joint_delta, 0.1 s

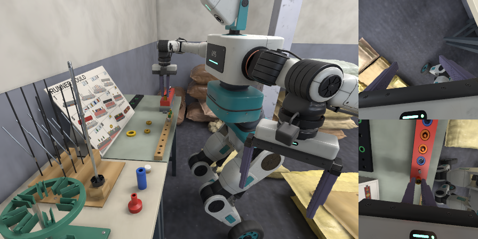R joints 89 67 -83 134 -86 94 -7, 326 -251 103, 0 0 -100, -96 28 0, 18. L joints 107 126 -91 127 -90 106 -134, 180 520 116, 0 0 -100, 71 -71 0, 128. Torso joints 233. Base. Camera 450 772 450, -18 -88 -44, -98 19 1

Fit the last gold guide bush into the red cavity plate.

R483501489501476488499482 B500500500
